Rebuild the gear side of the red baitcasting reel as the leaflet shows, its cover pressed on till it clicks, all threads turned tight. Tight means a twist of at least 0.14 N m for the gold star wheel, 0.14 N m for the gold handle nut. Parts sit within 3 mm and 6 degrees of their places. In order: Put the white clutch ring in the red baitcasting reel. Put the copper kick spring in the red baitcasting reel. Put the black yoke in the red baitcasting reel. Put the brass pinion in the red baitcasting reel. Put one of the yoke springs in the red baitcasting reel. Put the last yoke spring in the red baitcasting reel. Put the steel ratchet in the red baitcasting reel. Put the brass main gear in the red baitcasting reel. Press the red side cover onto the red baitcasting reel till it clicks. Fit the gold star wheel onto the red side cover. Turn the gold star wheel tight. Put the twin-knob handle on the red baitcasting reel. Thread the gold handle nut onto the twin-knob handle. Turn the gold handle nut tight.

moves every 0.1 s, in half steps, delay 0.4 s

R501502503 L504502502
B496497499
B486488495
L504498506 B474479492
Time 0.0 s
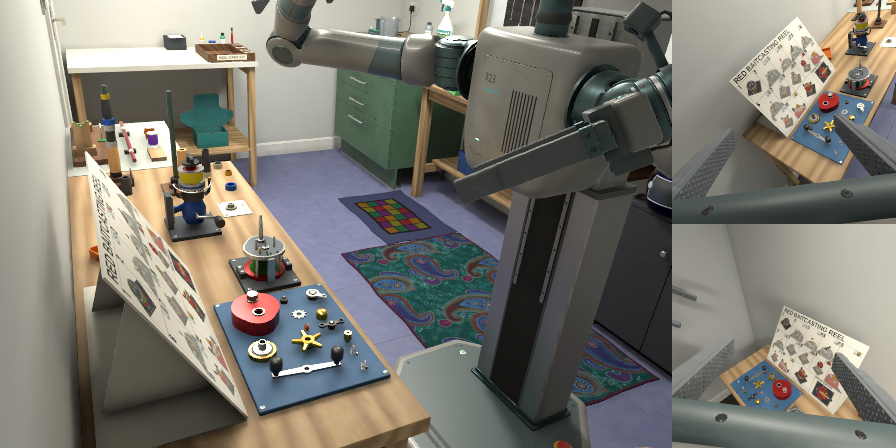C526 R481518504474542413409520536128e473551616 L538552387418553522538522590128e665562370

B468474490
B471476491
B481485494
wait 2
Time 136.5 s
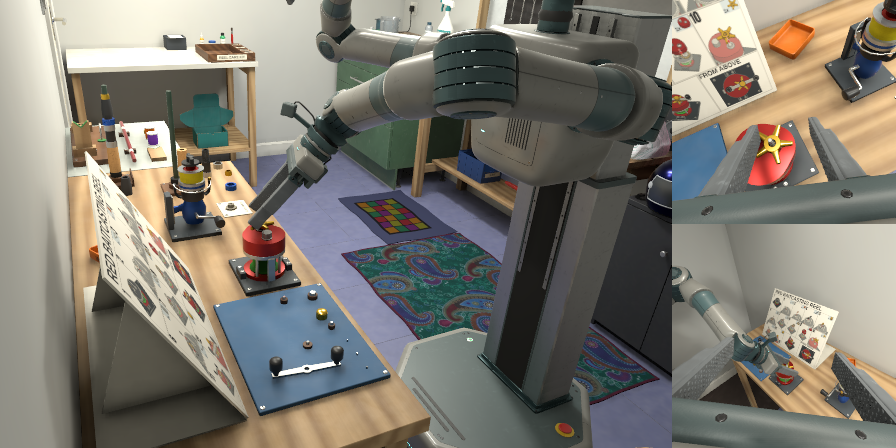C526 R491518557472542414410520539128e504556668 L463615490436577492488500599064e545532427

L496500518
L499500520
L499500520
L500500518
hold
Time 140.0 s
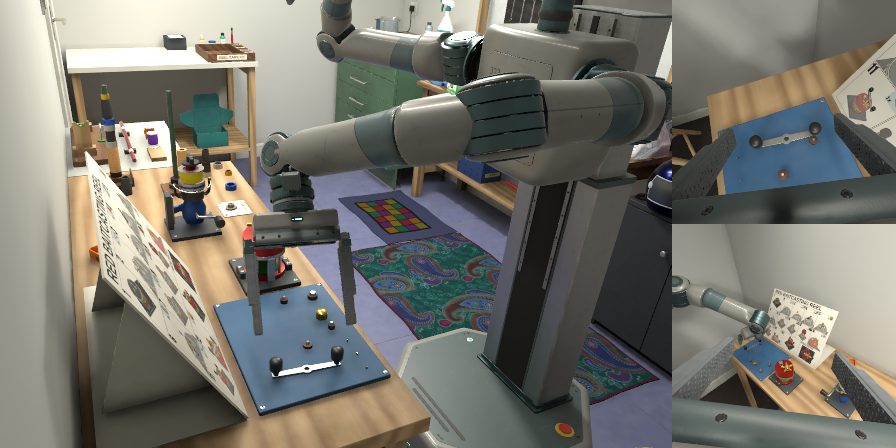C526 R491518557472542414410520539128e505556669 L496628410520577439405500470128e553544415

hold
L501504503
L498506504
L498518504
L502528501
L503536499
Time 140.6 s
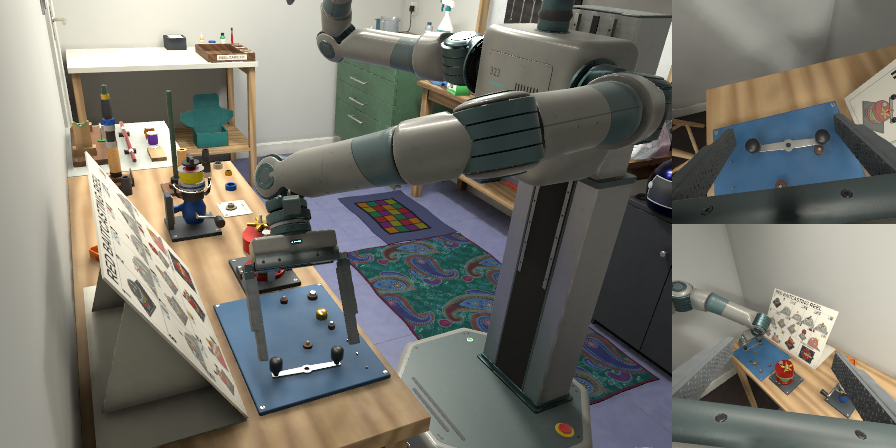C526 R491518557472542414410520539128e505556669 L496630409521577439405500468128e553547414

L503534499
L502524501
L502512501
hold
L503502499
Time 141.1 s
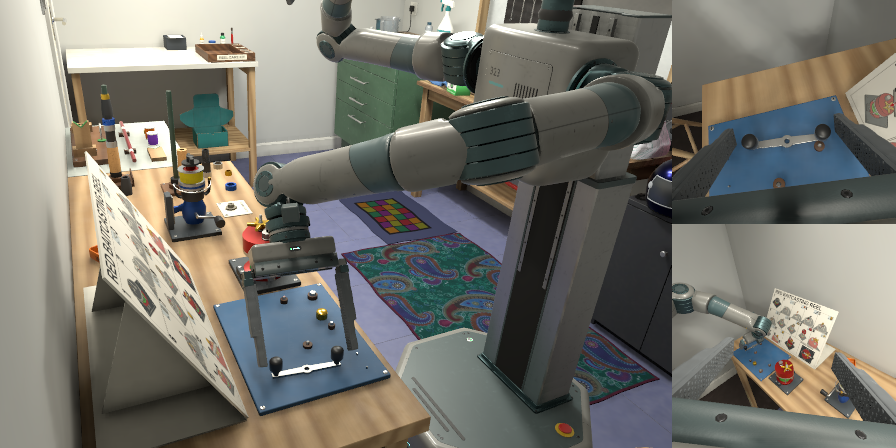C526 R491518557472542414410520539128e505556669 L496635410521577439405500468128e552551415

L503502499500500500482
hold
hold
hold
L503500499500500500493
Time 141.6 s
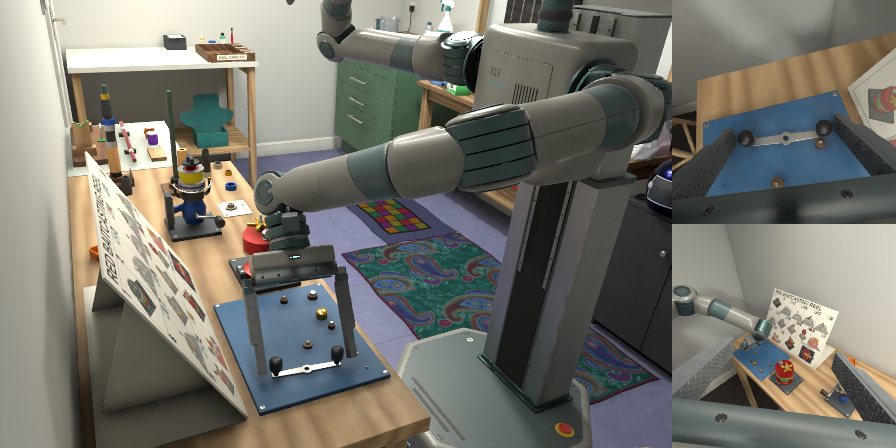C526 R491518557472542414410520539128e505556669 L496638410521577439405500468127e551552416

L503500499500500500504
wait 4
L502484501
L501464503e505470498
L497432510501506503500e503450499
L493412523500514500500
L485404546500526500500
L478410565500536500500
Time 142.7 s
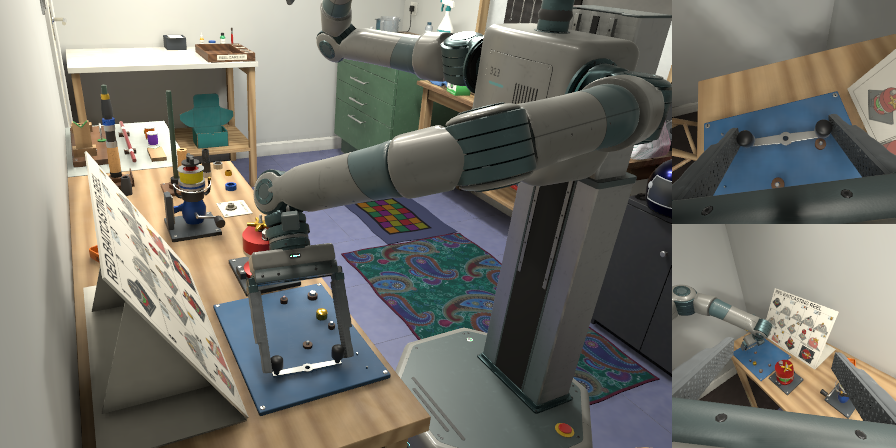C526 R491518557472542414410520539128e505556669 L496635410521577439405500468115e552550415

L469422583500546500500
L465434596500554500500
L461448605501560498500
L459458609500562500500e487456532
L459468613500564500500
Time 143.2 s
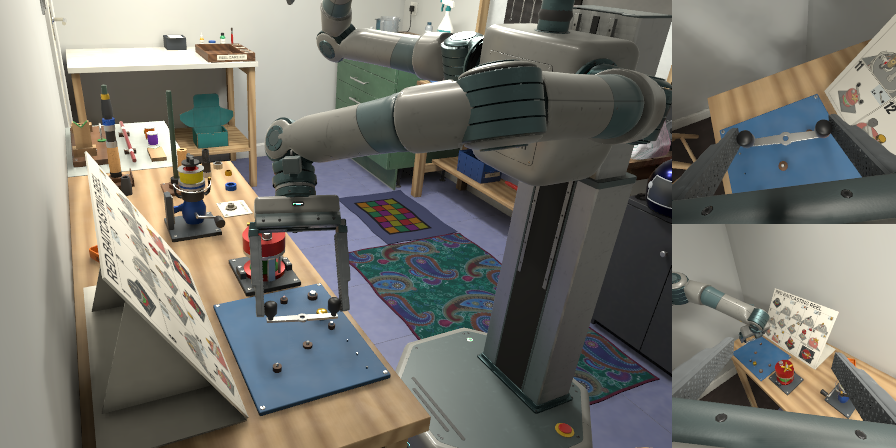C526 R491518557472542414410520539128e505556669 L491615421507577436401500489115e552536417

L457474617500566500500
L457482622500568500500
L457488622502568501500e487482527
L457494622502568501500e485490526
L458498620502566501500e485494526
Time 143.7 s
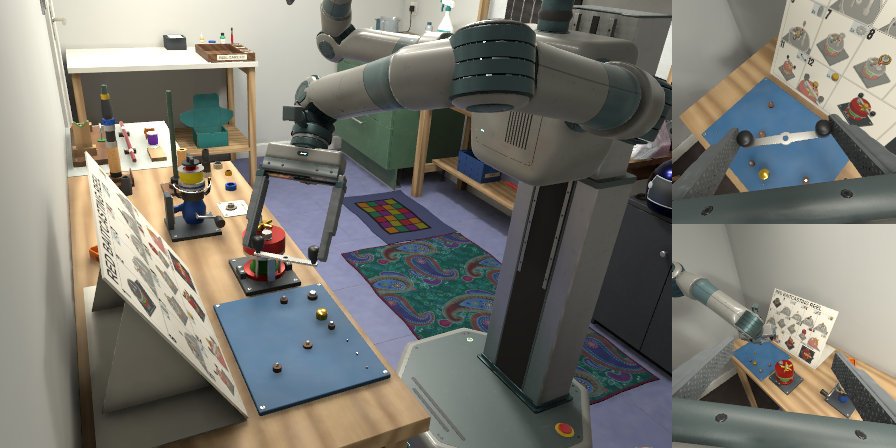C526 R491518557472542414410520539128e505556668 L482606446476577440407500537115e549527424

L459506618502564501500e484502524
L465512610500560500500e484510519
L473518585502548501500e487514514
L483522554502532501500
L492518525502516501500
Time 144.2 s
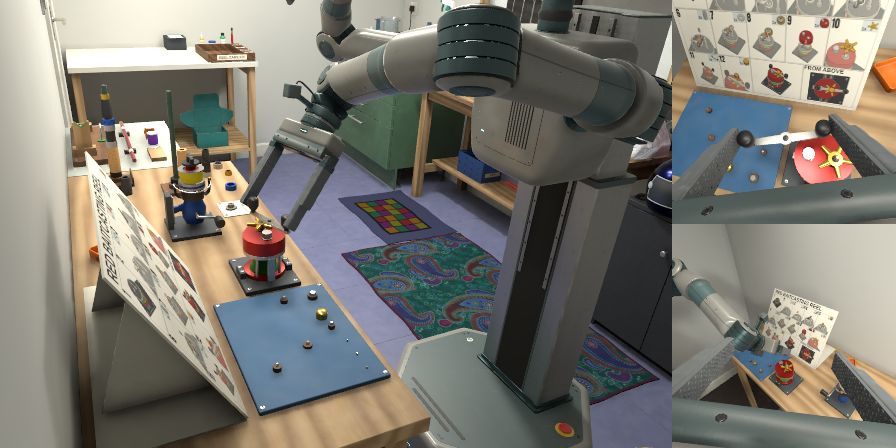C526 R491518557472542414410520539128e505556668 L470604476448577462442500581115e545524431

L500510509
hold
hold
hold
hold
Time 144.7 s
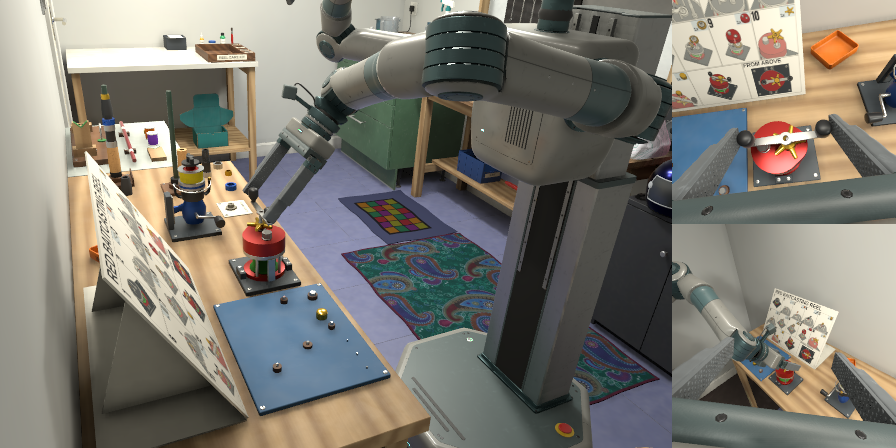C526 R491518557472542414410520539128e505556668 L467608485442577473458500591115e543527432

hold
hold
L504500497
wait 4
L502500501
L502502501
L502506501
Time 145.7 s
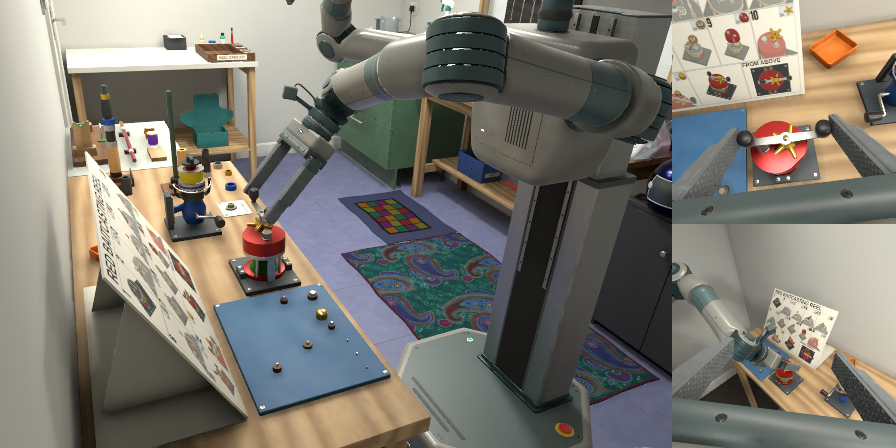C526 R491518557472542414410520539128e505556668 L467608485442577473458500591115e543527432

L502510501
L503512499500502500500
L503512499
L503514499
L503514499
L503514499
L503512499
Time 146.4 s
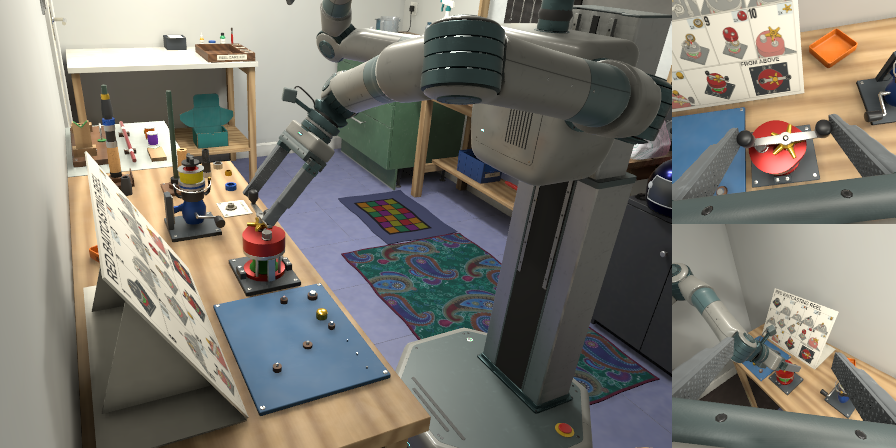C526 R491518557472542414410520539128e505556668 L467609485442577474459500591115e543528432

hold
L503500499
hold
hold
hold
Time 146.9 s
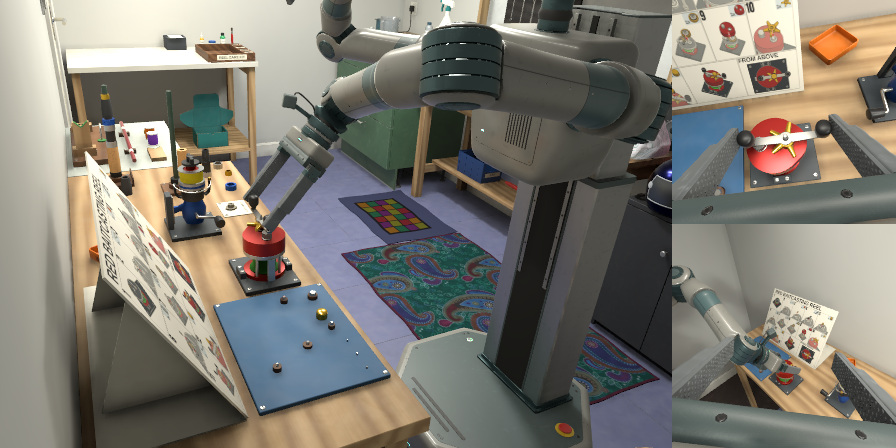C526 R491518557472542414410520539128e505556668 L467612485441577474459500591115e542530432

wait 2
L503502499500506500500
L501504498500516500500
L503504499500524500500
L504504500500530500500
L504502500500532500500
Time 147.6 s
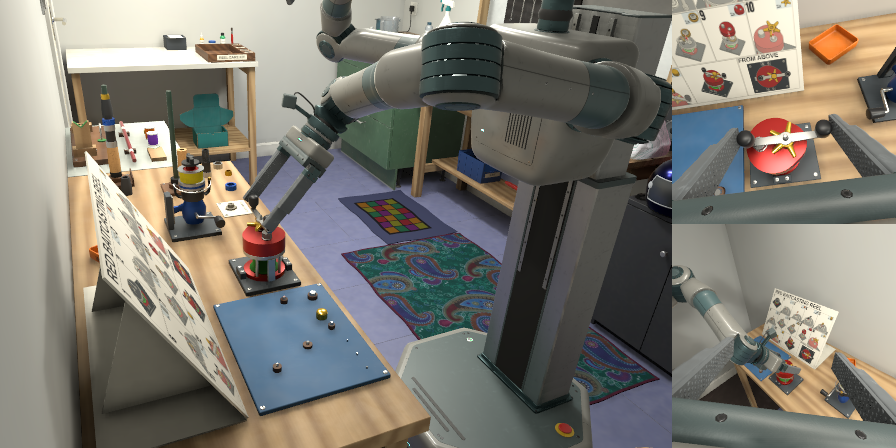C526 R491518557472542414410520539128e505556668 L467612485442577474460500591115e543530432

L505502503500534500500
L503502504498534499500e524494469
L503502504498532499500
L504502502499528497500
L504500500500524500500
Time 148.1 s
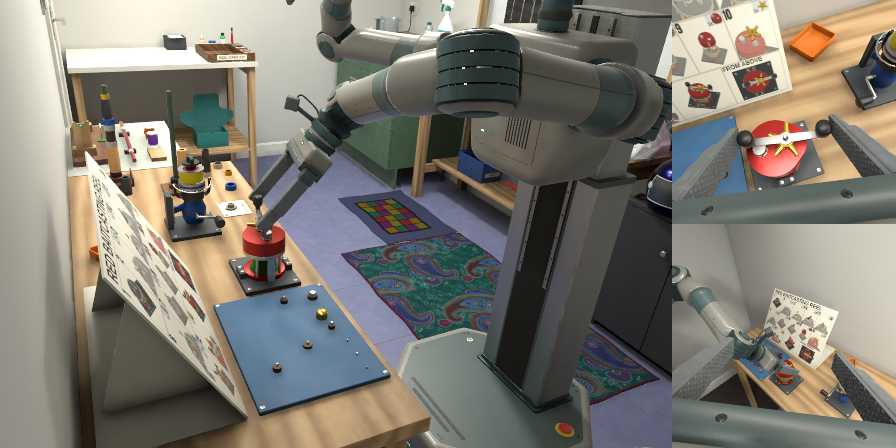C526 R491518557472542414410520539128e505556668 L467612486437577488481499598115e548531424

L504500500500516500500
hold
hold
hold
L504500500500500500511
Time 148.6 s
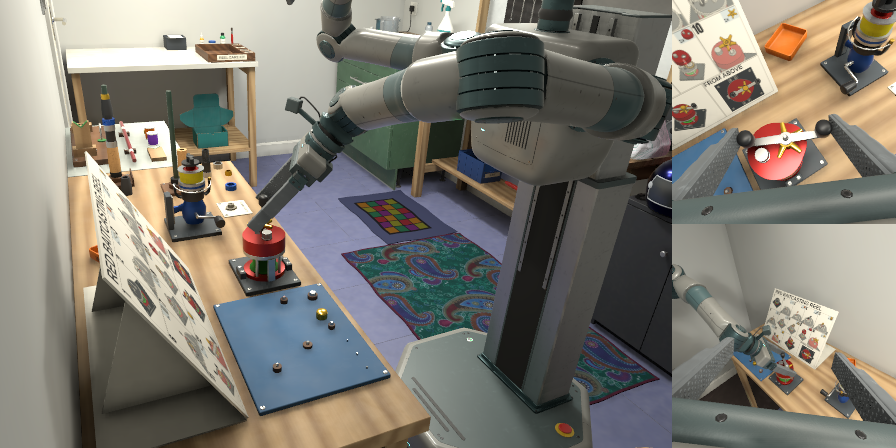C526 R491518557472542414410520539128e505556669 L467612486436577501502500600115e552531418

hold
hold
L501500498
L501498498
L503482499
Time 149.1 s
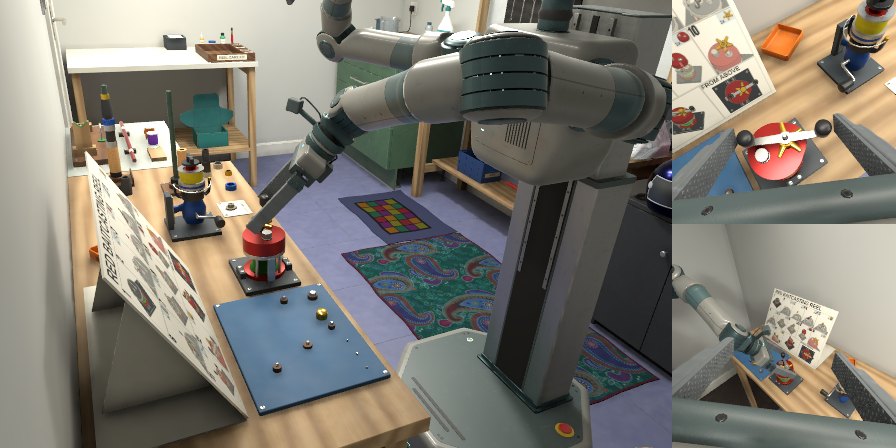C526 R491518557472542414410520539128e505556669 L467612486436577502503500600126e553530418

L504462497501498498500e507466503
L510440489501490494500e512444508
L517432477501480489500e514434513
L532450462502464481500e510442516
L544478446503450475460e506456516
L551504436506442469460
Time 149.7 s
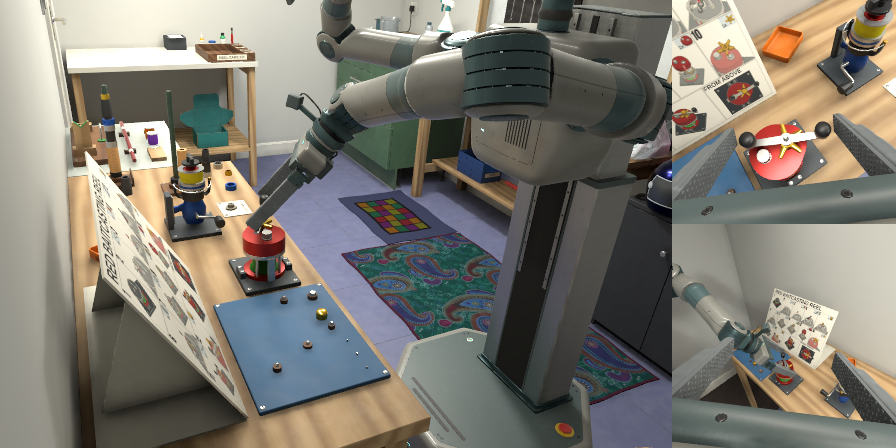C526 R491518557472542414410520539128e505556669 L467607486436577501502500600126e554526418

L552518432508438469460
L554528433512438470460
L556532434514438471467
L556538434517438473500
L556544434519438474500e513524473
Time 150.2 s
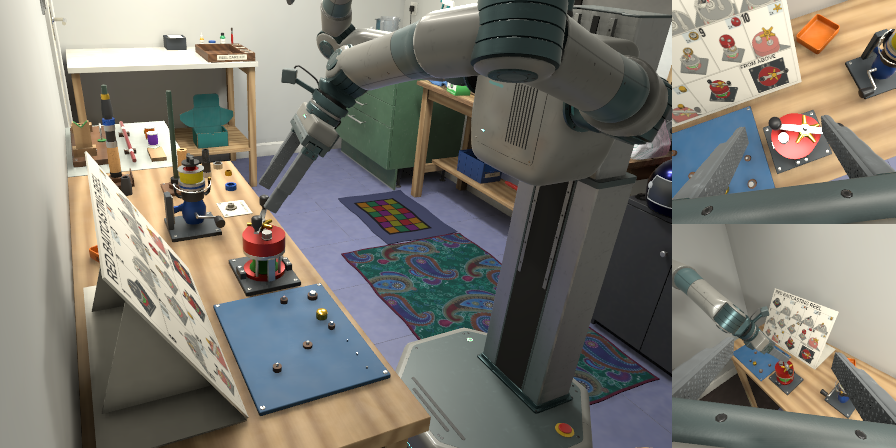C526 R491518557472542414410520539128e505556668 L475600476453587485470499595083e555517421

L558552435522438477500
L558560435524440478500
L558572435525440481500
L556584438526442483500
L547596447523450489500
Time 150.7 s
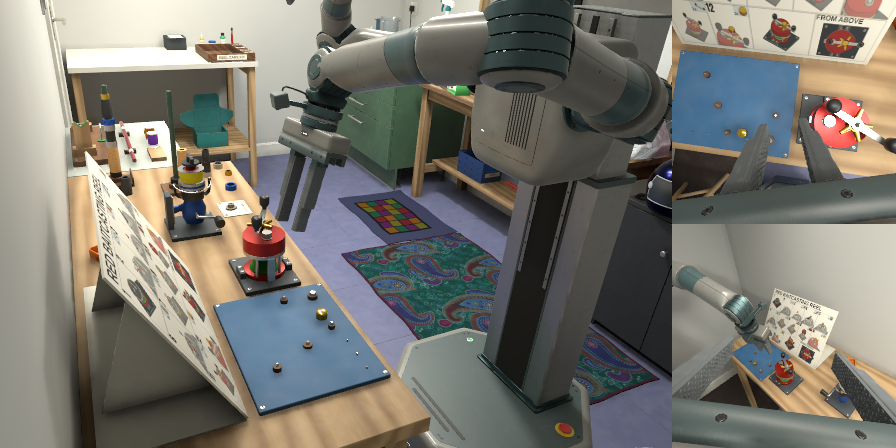C526 R491518557472542414410520539128e505556669 L486608461481596482429499570038e558522415

L537600460519462493500
L525586476511478496500
L512564488505488498500e501532494
L505536498e495514502
hold
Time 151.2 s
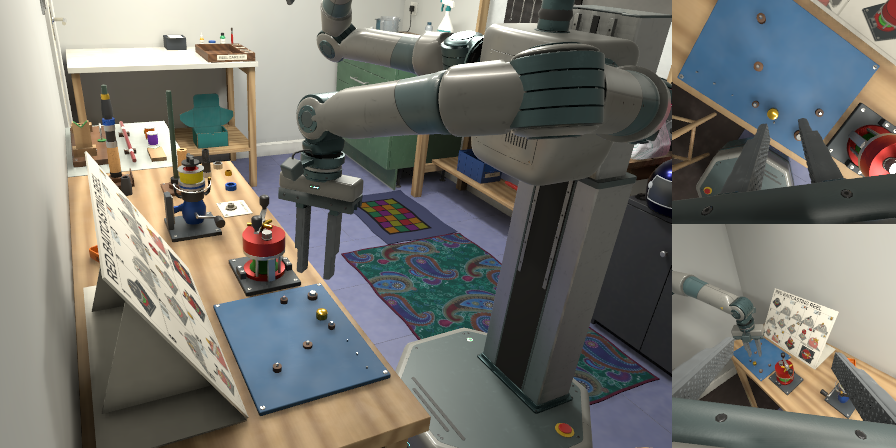C526 R491518557472542414410520539128e505556669 L498626448499600497406500533038e566536403

hold
hold
hold
hold
hold
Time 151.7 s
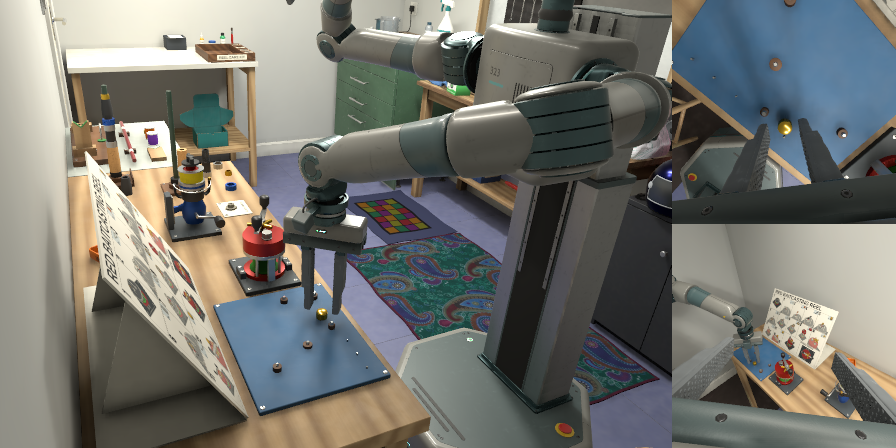C526 R491518557472542414410520539128e505556669 L500637446501600500403501525038e567540402

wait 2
L502508501500500500496
L500516500
L502522501
L502520501
L502514501
hold
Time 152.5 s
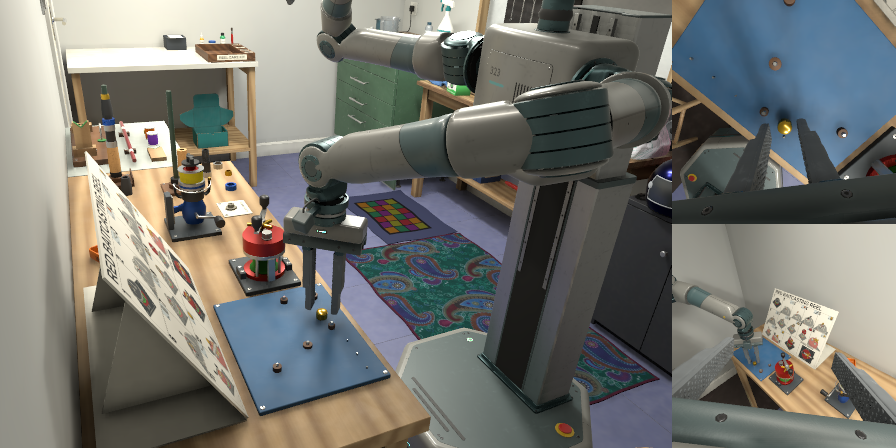C526 R491518557472542414410520539128e505556669 L500638446501600500403501526034e566541402

hold
hold
L503500499499500502479
hold
hold
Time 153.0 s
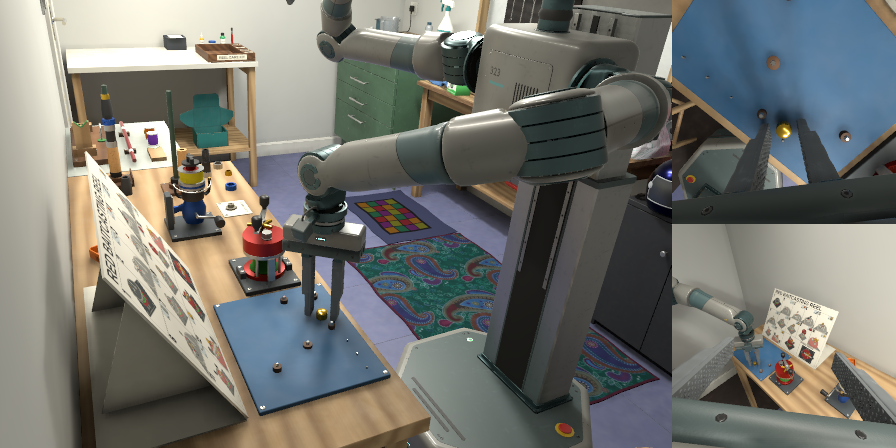C526 R491518557472542414410520539128e505556669 L500640446501600500403501526034e566543402

hold
hold
L503502499500500500492
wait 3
L500482500
L499460502
L494426508500494500500
L489404519500486500500
L477394534500474500500
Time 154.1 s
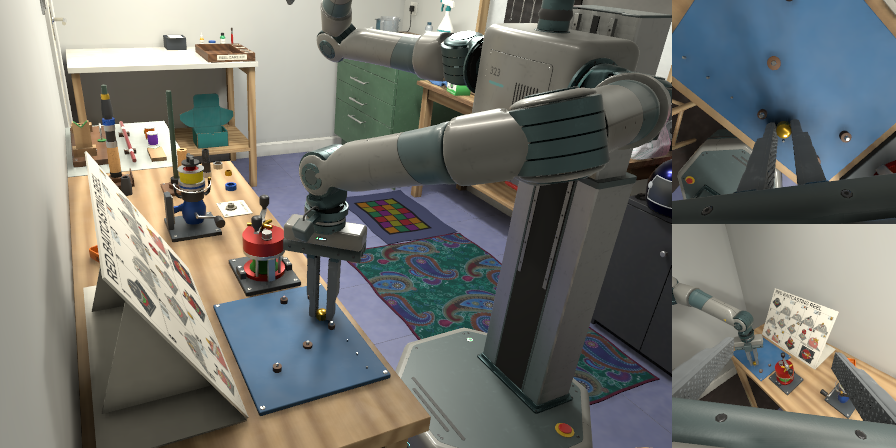C526 R491518557472542414410520539128e505556669 L500640446500600500403500526019e566542402

L467400546501466498500
L460414556501460498500
L456430559500456500500e455452558
L456444559500456500500
L457454557499456502500
